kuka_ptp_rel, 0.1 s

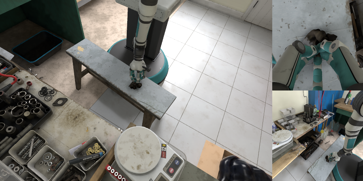R joints -34 67 133 0 -45 108, 349 192 425, 35 23 -91, 29 -95 -13, 3, tips 0 -7 142, 10 -6 144, 7 8 144, -6 9 144, -9 -5 144. Torso joints 481. Camera 924 451 1259, -51 -22 -83, -52 85 9

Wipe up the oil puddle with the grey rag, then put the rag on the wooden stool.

PTP_REL {A1 0.00, A2 -0.19, A3 0.15, A4 0.00, A5 0.06, A6 0.00}
GRIP(0.0)
SET_thumb({thumb_x 0.0, thumb_y -15.1, thumb_z 7.0})
SET_index({index_x 19.0, index_y -7.0, index_z 11.0})
SET_middle({middle_x 12.0, middle_y 16.0, middle_z 11.1})
SET_ring({ring_x -12.0, ring_y 17.0, ring_z 12.0})
SET_little({little_x -19.0, little_y -7.0, little_z 12.0})
